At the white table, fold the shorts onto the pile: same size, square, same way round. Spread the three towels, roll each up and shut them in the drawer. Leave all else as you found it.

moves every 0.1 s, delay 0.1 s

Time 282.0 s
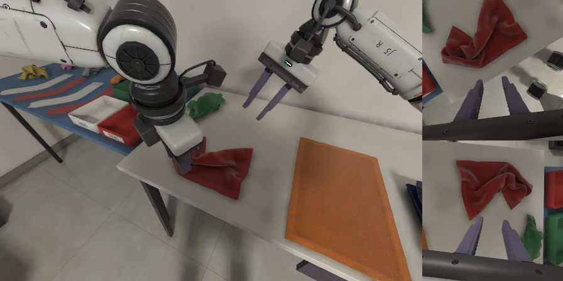C543 R531574353464593511427464558042e599542293 L486579311496597524566520427041e415501281 E497543

R505526499498490494500 L532516504498488498500e535503513
R504527499499490494500 L531519505498488498500e536505512
R505529498498490494500 L532521505499488499500e536509512
R505529499498489494500 L531524505499488498500e536513511
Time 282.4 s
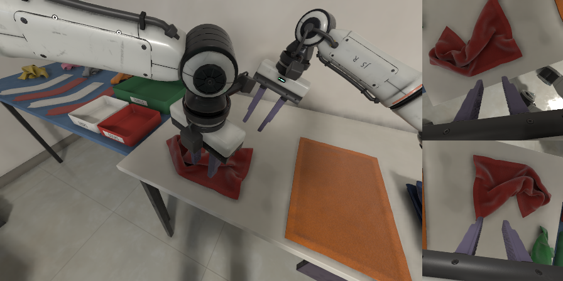C543 R533585352470595504417472548042e597544294 L498585312494598520577517439041e427503286 E497543

R504529499498489494500 L531527505499488498500e535515509
R504530498498490494500 L531529506498489498500e535517508
R505531498498490494500 L530530506498489498500e535520507
R505530498498490495500 L529530506499489498500e533523506
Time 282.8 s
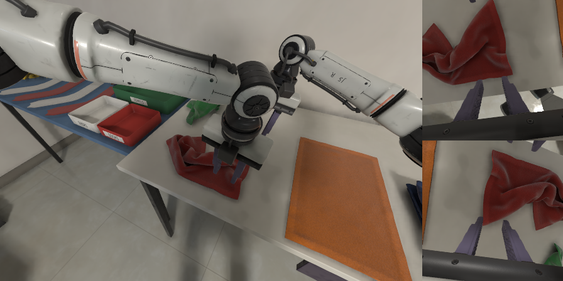C543 R535598352479598497408481534042e593547295 L511597315493598516587514453041e443509290 E497543

R503525498499492496500 L524525505500490499500
R502517499500494497500 L517518503500493499500
R501509499500497498500 L509509501500497499500
R500503500
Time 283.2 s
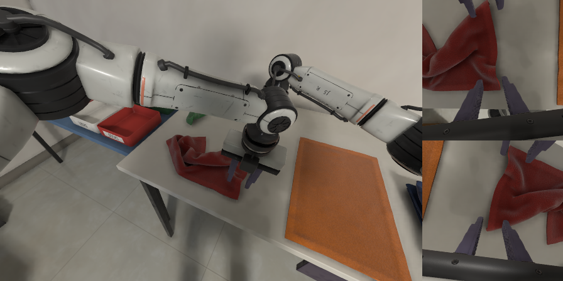C543 R536607351485599493404487524042e591550296 L521607316492599514593513464041e455518292 E497543

hold
hold
R500506501 L499505499499500500500
R500512502501501500500 L499512498498500500500
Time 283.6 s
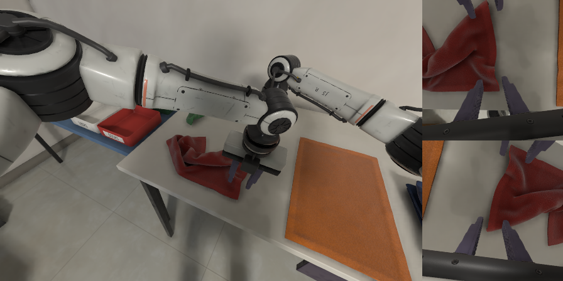C543 R536608351485599493404487524042e590551296 L521608316492599514593512464041e456518292 E497543

R501518503503501499500 L499519497498500501500
R501520504503501499500 L499521496497501501500
R501518503502501499500 L499518496
R500513503502501499500 L499513498499500500500
